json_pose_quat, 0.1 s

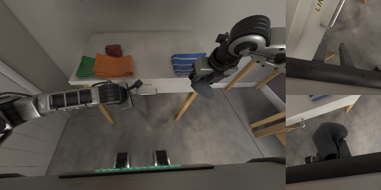R 388 -241 883, 29 -2 -96, -7 -100 0, 22. L 412 42 755, 51 -22 -83, -86 -25 -45, 29. Base. Head -3 54. Camera 113 -4 1187, 58 -3 -81, -5 -100 0
{"right": {"position": [0.388, -0.241, 0.883], "rotation": [0.006, 0.988, -0.036, 0.149], "gripper": 0.022}, "left": {"position": [0.412, 0.042, 0.755], "rotation": [0.077, -0.739, 0.608, -0.278], "gripper": 0.029}, "base": [0.000, 0.000, 0.000], "head": [-0.051, 0.950]}

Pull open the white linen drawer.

{"right": {"position": [0.392, -0.250, 0.891], "rotation": [0.006, 0.989, -0.036, 0.141], "gripper": 0.017}, "left": {"position": [0.422, 0.018, 0.747], "rotation": [0.117, -0.691, 0.645, -0.304]}, "head": [-0.052, 0.949]}
